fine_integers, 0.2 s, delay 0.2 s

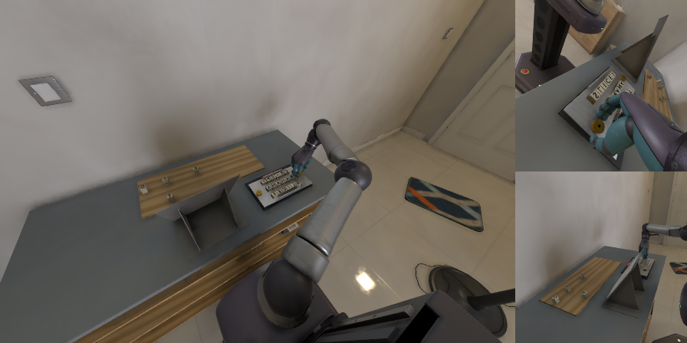R 433 -394 795, 1 0 -100, -18 98 0, 37, tips 15 21 124, 23 73 125, 6 72 125, -10 41 65, -22 39 59. Base. Head -31 44. Camera 12 109 1410, 61 -36 -70, -51 -86 0
43315,-39408,79457,-2824,31194,58,3654,1475,2099,12422,2334,7264,12522,634,7243,12509,-1015,4061,6541,-2157,3927,5944,0,0,0,-5367,7758

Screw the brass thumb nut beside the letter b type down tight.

43281,-39296,79352,-2818,31228,55,2723,1475,2599,12422,2334,6863,12522,634,6743,12509,-1019,4076,6529,-2136,3928,5921,2,-1,1,-5364,7757
